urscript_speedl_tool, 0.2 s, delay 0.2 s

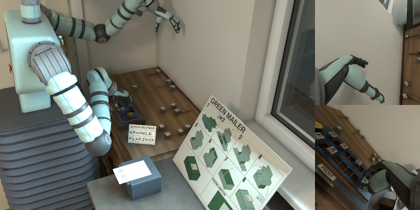R -153 853 1280, 0 100 -1, 91 0 41, 14, tips 13 26 105, 20 53 105, 6 52 105. L 41 598 1529, 11 98 18, -97 7 21, 81, tips 12 10 103, 20 -89 104, 5 -89 105. Base. Camera 933, 0 55 84, 100 0 0

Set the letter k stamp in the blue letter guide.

speedl(in_tool([0.000, 0.000, 0.022, 0.00, 0.00, -0.02]), a=5) # right
rq_move(255) # right
set_thumb([0.000, 0.000, 0.000]) # right
set_index([0.000, 0.000, 0.000]) # right
set_middle([0.000, 0.000, 0.000]) # right
speedl(in_tool([0.000, 0.000, 0.000, 0.00, 0.00, 0.00]), a=5) # left
rq_move(0) # left
set_thumb([0.000, 0.000, 0.000]) # left
set_index([0.000, 0.000, 0.000]) # left
set_middle([0.000, 0.000, 0.000]) # left
set_base([0.000, 0.000, 0.00])
